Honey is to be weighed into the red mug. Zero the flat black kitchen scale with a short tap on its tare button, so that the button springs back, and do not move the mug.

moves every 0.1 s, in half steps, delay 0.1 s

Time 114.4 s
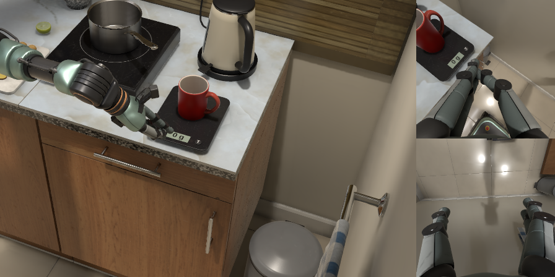C544 R469711320500600500534500594126t500425646i512574647m488574647e399679346 L491741495563576517527500404000t500484641i512480657m488480657e387708526

hold
Lt500482483i500505499
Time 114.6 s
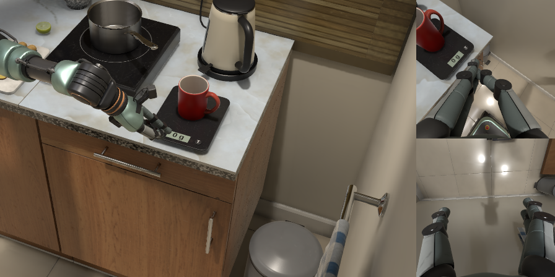C544 R470711320500600500534500594126t500425646i512574647m488574647e399679346 L491741495563576517527500404000t500484641i512480657m488480657e387708526

Li500504499m500504499
Lt500499495i500494500m500493500
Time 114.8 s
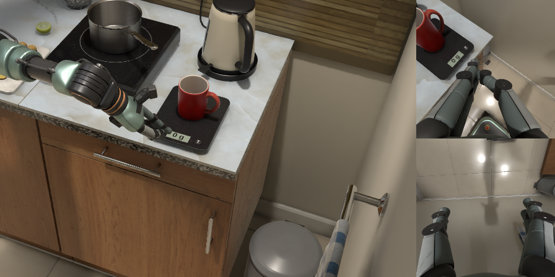C544 R470711321500600500534500594126t500425646i512574647m488574647e399679346 L491741495562576517527500404000t500484641i512480657m488480657e387708526

Lt500524506i500473499m500471499
Lt500556509i500454494m500452494
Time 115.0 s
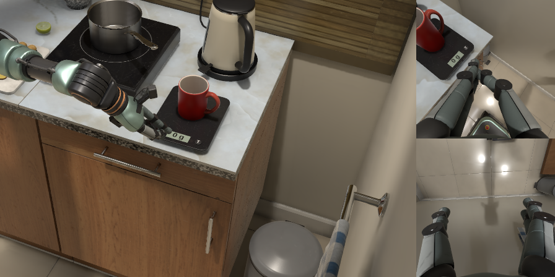C544 R470711321500600500534500594126t500425646i512574647m488574647e399679346 L491741495562576517527500404000t500485641i512480657m488480657e387708526

Lt500584502i500449490m500453492
Lt500565498i500465491m500467490
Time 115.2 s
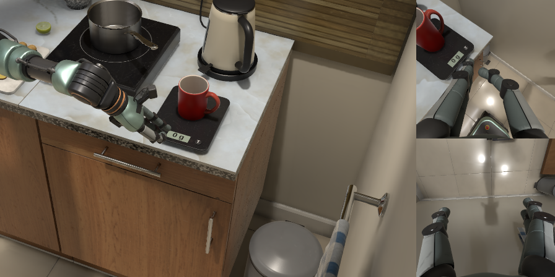C544 R470711320500600500534500594126t500425646i512574647m488574647e399679346 L491741495562576517527500404028t500506647i512462658m488459657e387708526

Lt500542492i500478492
Lt500518494m500490495
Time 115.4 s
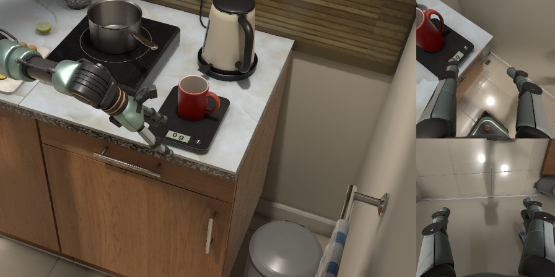C544 R470711321500600500534500594126t500425646i512574647m488574647e399679346 L491741495562576517527500404107t500559649i512437653m488434652e387708526

Lt500508497i500494497m500495498
Lt500503500i500494498
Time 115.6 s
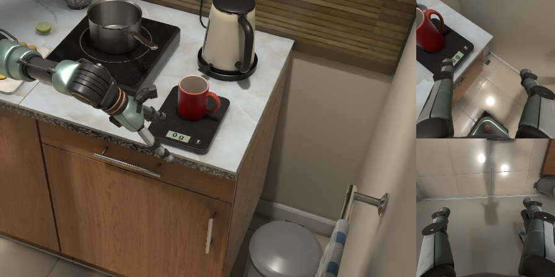C544 R470711321500600500534500594126t500425646i512574647m488574647e399679346 L491741495562576517527500404126t500574644i512432651m488427648e387708526

hold
Lt500499501
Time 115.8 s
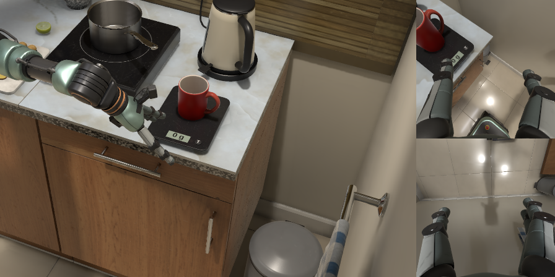C544 R470711320500600500534500594126t500425646i512574647m488574647e399679346 L491741495562576517527500404126t500577643i512431651m488425647e387708526

Li500495497m500501500
Lt500499501i500496497
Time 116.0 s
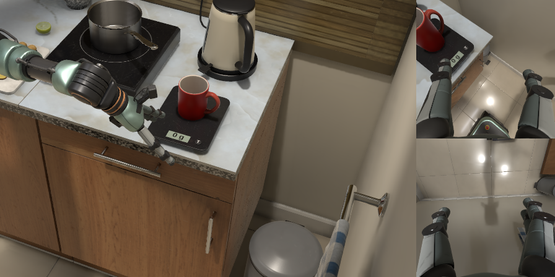C544 R470711321500600500534500594126t500425646i512574647m488574647e399679346 L491741495562576517527500404126t500577644i512428649m488425647e387708526

Lt500499501i500497497m500501499
Lt500499501i500496497
Li500496497
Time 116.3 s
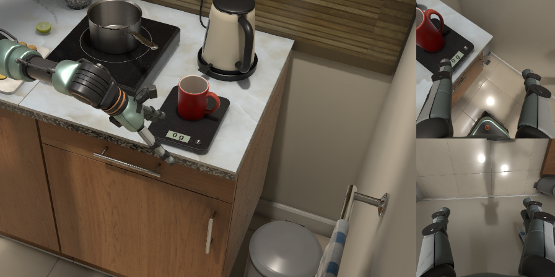C544 R470711320500600500534500594126t500425646i512574647m488574647e399679346 L491741495562576517527500404126t500576645i512430650m488427647e387708526

Li500496497
Li500496497
Li500496496
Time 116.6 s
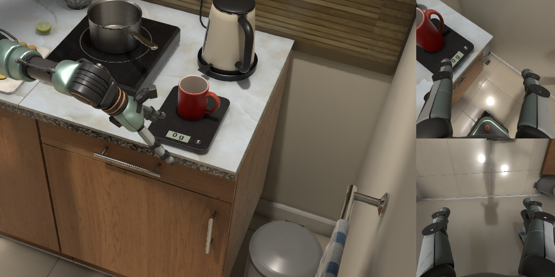C544 R470711320500600500534500594126t500425646i512574647m488574647e399679346 L491741495562576517527500404126t500576645i512431650m488426647e387708526

hold
Li500495496
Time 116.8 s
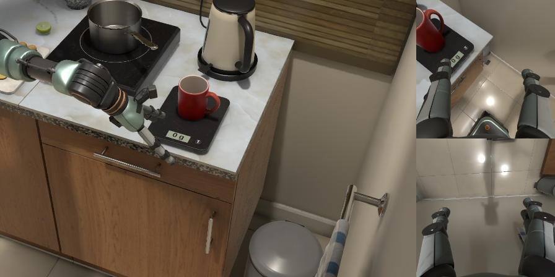C544 R470711320500600500534500594126t500425646i512574647m488574647e399679346 L491741495562576517527500404126t500576645i512430649m488426647e387708526

Li500496498
Li500498499
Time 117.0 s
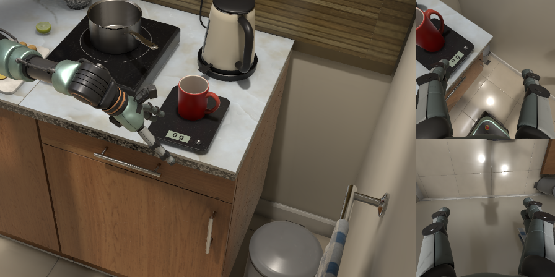C544 R470711321500600500534500594126t500425646i512574647m488574647e399679346 L491741495562576517527500404126t500576645i512427647m488426647e387708526

done
